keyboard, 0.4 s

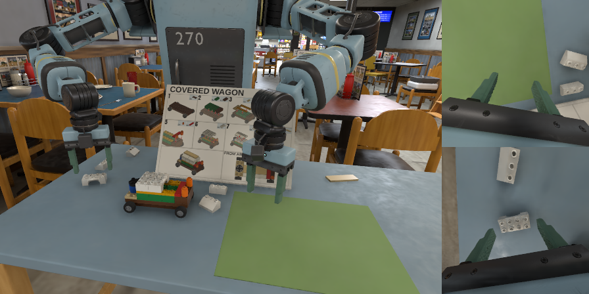R -367 351 693, 0 100 0, 96 -1 29, 79. L 112 334 545, 0 100 -1, -78 0 62, 65. Base. Camera 401, 1 37 93, 100 -2 0

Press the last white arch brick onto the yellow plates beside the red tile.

R> a1 f29 s2 e2
